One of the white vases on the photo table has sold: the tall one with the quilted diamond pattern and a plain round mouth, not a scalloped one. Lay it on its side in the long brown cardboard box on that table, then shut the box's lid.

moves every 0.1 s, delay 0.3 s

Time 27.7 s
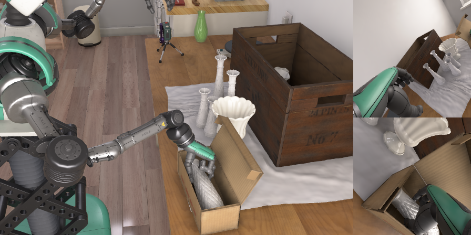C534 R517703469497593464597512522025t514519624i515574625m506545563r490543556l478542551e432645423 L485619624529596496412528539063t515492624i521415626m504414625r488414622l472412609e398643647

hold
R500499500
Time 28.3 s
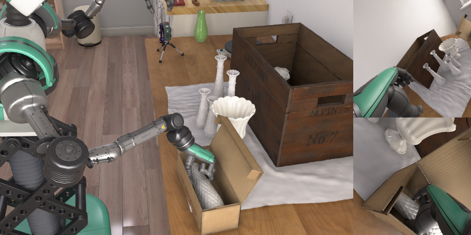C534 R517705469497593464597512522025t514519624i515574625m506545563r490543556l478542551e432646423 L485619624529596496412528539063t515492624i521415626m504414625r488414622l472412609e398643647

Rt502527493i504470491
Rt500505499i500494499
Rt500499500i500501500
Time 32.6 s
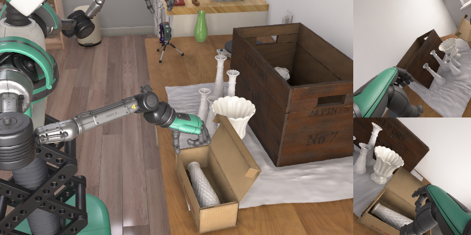C534 R510669467518598503596482521066t515497625i519597626m505557611r489544599l480537581e412618407 L485619624529596496412528539063t515492624i521415626m504414625r488414622l472412609e398643647

Rr501511498l501513494
R501497500t500504501i500498500m500496500r500497499l501499501
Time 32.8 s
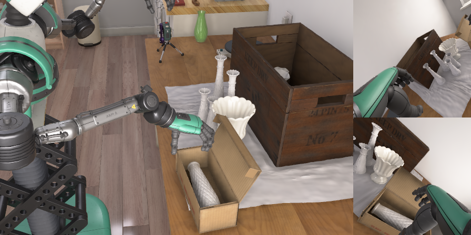C534 R510669467518598503596482521096t515488623i520603625m504594626r486589624l473581610e412618407 L485619624529596496412528539063t515492624i521415626m504414625r488414622l472412609e398643647

R505490500t500510502i500493500m500493500
R511481499500500499500m500490500r500491500l500497502
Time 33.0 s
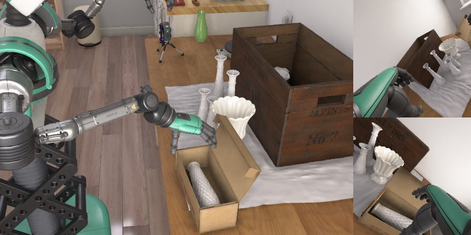C534 R510669467518598503596482521096t515488623i521602625m504602626r488603622l472598606e412618407 L485619624529596496412528539063t515492624i521415626m504414625r488414622l472412609e398643647

R520471499r500495500l500499501
R529468501501499499500t500504500r500496500
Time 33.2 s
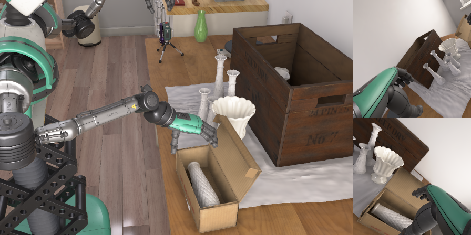C534 R511668467518598503596482521096t515490623i521599626m504601626r488602622l472599605e412618407 L485619624529596496412528539063t515492624i521415626m504414625r488414622l472412609e398643647

R538475505t500507501i500499501l500498501e533528517
R543491507t500499500i500500499l500501500e538529523
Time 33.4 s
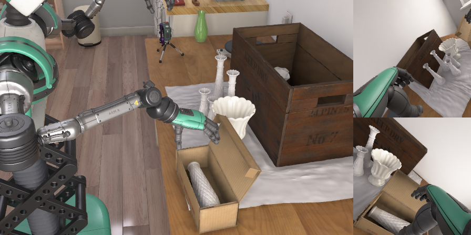C534 R513664467518598503596482521084t515496625i521594626m504596626r488598622l472597606e413619407 L485619624529596496412528539063t515492624i521415626m504414625r488414622l472412609e398643647

R543508509t500501500i500499500l500499500
R536524508t500510500i500494500m500497499
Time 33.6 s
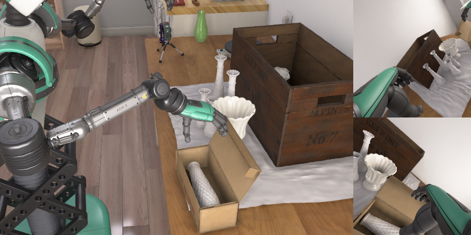C534 R520657467518598505596481522081t515499625i521595626m504594626r488595622l472596606e418623409 L485619624529596496412528539063t515492624i521415626m504414625r488414622l472412609e398643647

R524531505t501521500i500490501m500494499
R509532502t500498499i500501500m500501500
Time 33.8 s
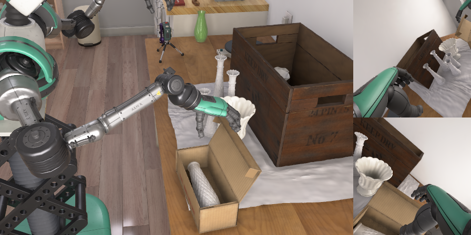C534 R529656469518598505596481522079t515500625i521594626m504594626r488595621l472596607e426629413 L485619623529596496412528539063t515492624i521415626m504414625r488414622l472412609e398643647

R495524499
R483512496i500507499
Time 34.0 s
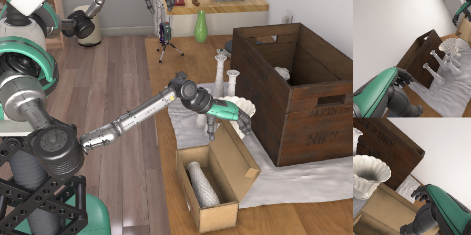C534 R536662471517598505596482522072t515505625i521591626m504593625r488595621l473593608e432634418 L486620624529596496412528539063t515492624i521415626m504414625r488414622l472412609e398643647

R475499493
R468492492
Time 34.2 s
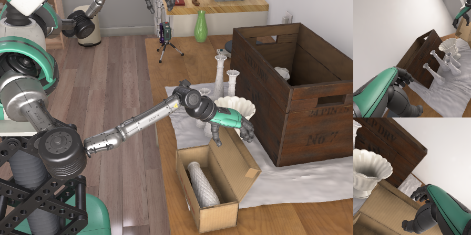C534 R537668471518598505596482522066t515510625i521589626m504592625r488595621l473592608e433637420 L486620624529596496412528539063t515492624i521415626m504414625r488414622l472412609e398643647

R462492491500500499500t500499500l499503499
R458497490
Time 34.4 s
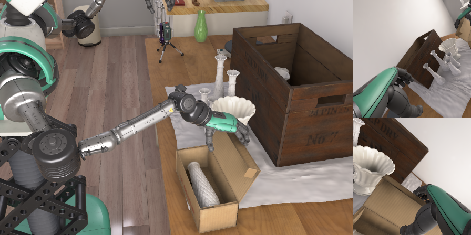C534 R533670470519598504596481522078t515501624i521594626m504594625r488595621l473593608e430636418 L485619624529596496412528539063t515492624i521415626m504414625r488414622l472412609e398643647

R456503490501500498500l499504498
R457511490501500498500l500501499
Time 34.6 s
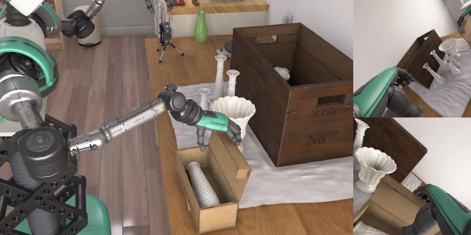C534 R527668468519598504595480522079t515500624i521594625m504594625r488595621l473593608e425632414 L485619624529596496412528539063t515492624i521415626m504414625r488414622l472412609e398643647

R459519491501500497500
R463526492501500497500
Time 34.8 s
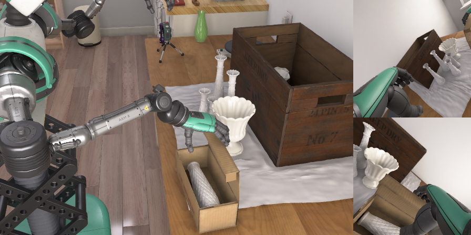C534 R518667466521598504595479522080t515499624i521594625m504594625r488595621l472595607e418625409 L485619623529596496412528539063t515492624i521415626m504414625r488414622l472412609e398643647

R469531493502500498500
R476533495l499503499
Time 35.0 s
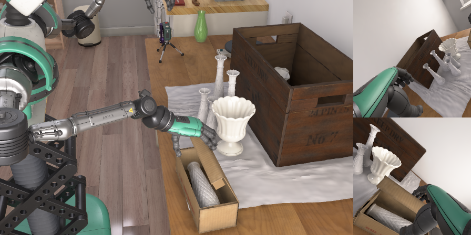C534 R509670464523597505595476522080t515499624i521594625m504594625r488595621l473594607e410614406 L485619623529596496412528539063t515492624i521415626m504414625r488414622l472412609e398643647

R484531496501500499500
R490526498
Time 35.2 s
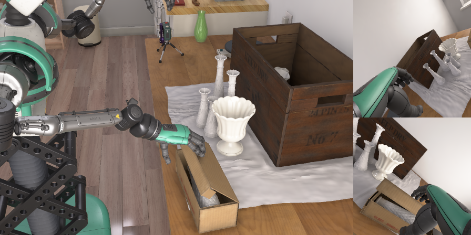C534 R502676463526596505594473522080t515499624i521594625m504595625r488595621l473593608e405606406 L485619624529596496412528539063t515492624i521415626m504414625r488414622l472412609e398643647

R495521499
R498516499
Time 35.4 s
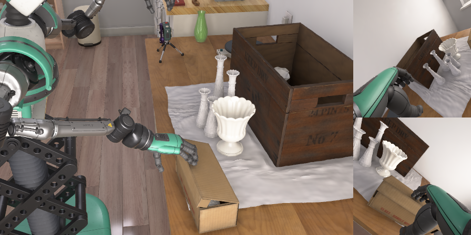C534 R498682462527596506594473521080t515499624i521594625m504595625r488595621l473593608e403605405 L485619624529596496412528539063t515492624i521415626m504414625r488414622l472412609e398643647

R499513499
Rm500497500
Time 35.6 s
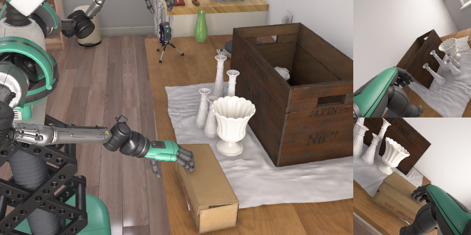C534 R496687462528596507593472522080t515499624i521594625m504595625r488595621l473595607e403607405 L485619623529596496412528539063t515492624i521415626m504414625r488414622l472412609e398643647

R500498500
R501488500m500495501
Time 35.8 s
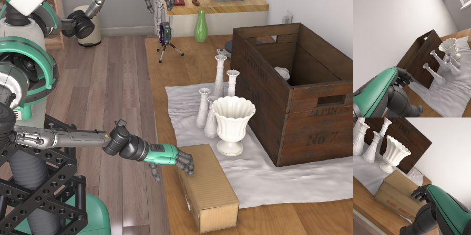C534 R496690462528596507593471522081t515499624i521594625m504597625r488595621l473596607e403608405 L485619624529596496412528539063t515492624i521415626m504414625r488414622l472412609e398643647

R506474501
R510462502m500499500
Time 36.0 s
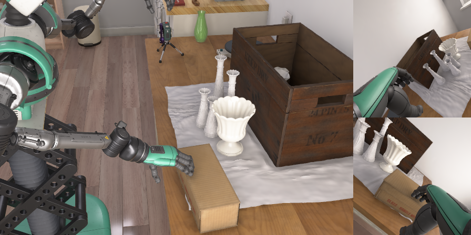C534 R496691462528596507593471522082t515499624i521595625m504598625r488595621l473596607e403609405 L485619624529596496412528539063t515492624i521415626m504414625r488414622l472412609e398643647

R515456504m500501500e497490501
R516459504
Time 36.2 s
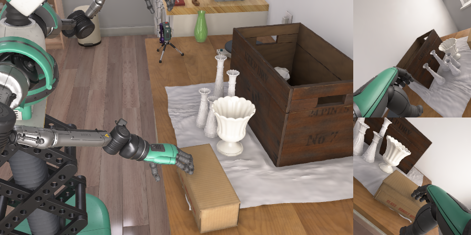C534 R496688462528596506593472521080t515499624i521594625m504594625r488595621l473596607e403608405 L485619623529596496412528539063t515492624i521415626m504414625r488414622l472412609e398643647

R514468503
R509480502
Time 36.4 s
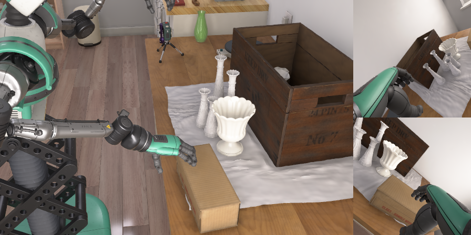C534 R498680462527596506594472521079t515499624i521594625m504593625r488595621l473596607e402605405 L485619624529596496412528539063t515492624i521415626m504414625r488414622l472412609e398643647

hold
R501497500
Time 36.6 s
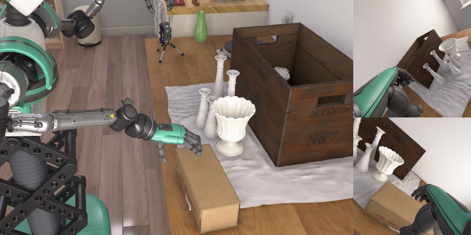C534 R502671463527596506594472522080t515499624i521594625m504594625r488595621l473596607e402604406 L485619624529596496412528539063t515492624i521415626m504414625r488414622l472412609e398643647

hold
hold
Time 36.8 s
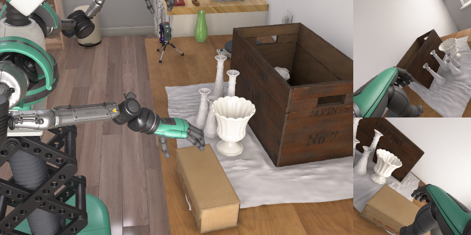C534 R503668463527596506594472522080t515499624i521594625m504594625r488595621l473596607e402603406 L485619624529596496412528539063t515492624i521415626m504414625r488414622l472412609e398643647

hold
hold
R501501500
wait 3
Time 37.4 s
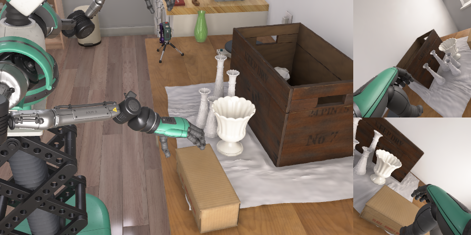C534 R503668463527596506594472521080t515499624i521594625m504594625r488595621l473596607e402603406 L485619624529596496412528539063t515492624i521415626m504414625r488414622l472412609e398643647

hold
hold
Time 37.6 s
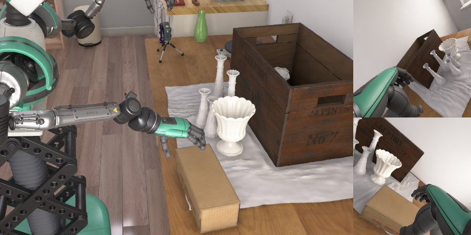C534 R504668463527596506594472521080t515499624i521594625m504594625r488595621l473596607e403604406 L485619624529596496412528539063t515492624i521415626m504414625r488414622l472412609e398643647

hold
hold
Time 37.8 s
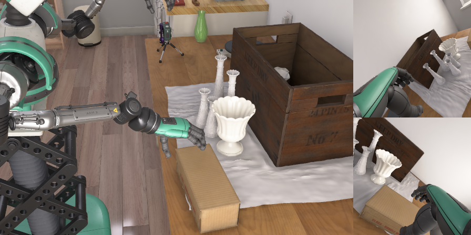C534 R504668463527596506594472521080t515499624i521594625m504594625r488595621l473596607e403604406 L485619624529596496412528539063t515492624i521415626m504414625r488414622l472412609e398643647

hold
hold
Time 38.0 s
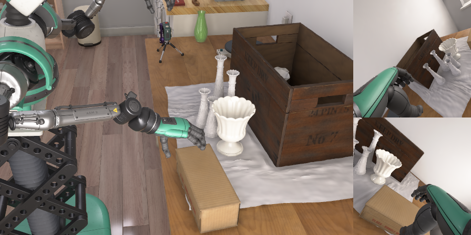C534 R504668463527596506594472521080t515499624i521594625m504594625r488595621l473596607e403604406 L485619624529596496412528539063t515492624i521415626m504414625r488414622l472412609e398643647

hold
hold
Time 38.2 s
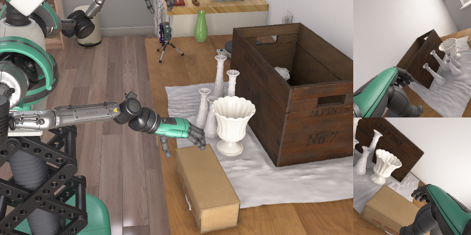C534 R504668463527596506594472521080t515499624i521594625m504594625r488595621l473596607e403604406 L485619624529596496412528539063t515492624i521415626m504414625r488414622l472412609e398643647

hold
hold
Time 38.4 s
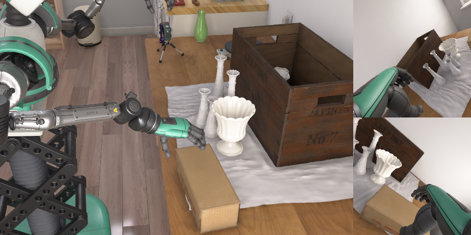C534 R504668463527596506594472521080t515499624i521594625m504594625r488595621l473596607e403604406 L485619624529596496412528539063t515492624i521415626m504414625r488414622l472412609e398643647

done
